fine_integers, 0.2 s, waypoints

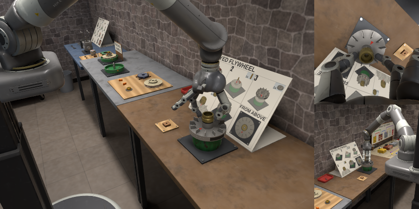R 616 -294 143, 0 0 -100, -53 85 0, 48, tips 0 -37 176, 30 125 157, 0 35 178, -30 125 157. Base. Camera 135 -928 606, 35 81 -47, 90 -43 -6
61560,-29423,14270,8727,-30144,24,4819,0,-3683,17563,3034,12491,15684,0,3465,17779,-3034,12461,15668,0,0,0

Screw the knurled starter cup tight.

61599,-29497,14287,12700,-28743,16,4264,0,-3133,17563,3034,12490,15699,0,2915,17779,-3034,12464,15664,16,-3,0
